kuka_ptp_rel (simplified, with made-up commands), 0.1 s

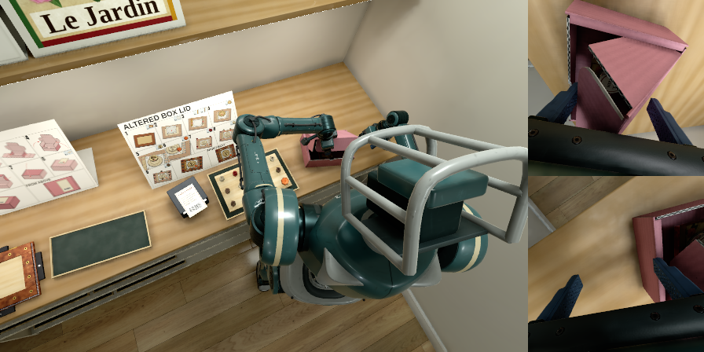R joints 37 24 -25 74 46 -99 10, 522 -231 71, -2 21 -98, -14 97 21, 100. L joints 79 16 -101 86 69 -55 -2, 499 -40 112, 25 -30 -92, 96 20 19, 93. Torso joints 472. Base. Camera -94 296 1063, 40 -7 -91, 3 -100 9

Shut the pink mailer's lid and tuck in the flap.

R: PTP_REL {A1 0.08, A2 -0.05, A3 -0.03, A4 -0.24, A5 -0.01, A6 0.07, A7 -0.09}
R: GRIP(99.7)
L: PTP_REL {A1 -0.55, A2 -0.31, A3 -0.30, A4 -0.48, A5 -1.13, A6 0.56, A7 0.57}
L: GRIP(94.5)
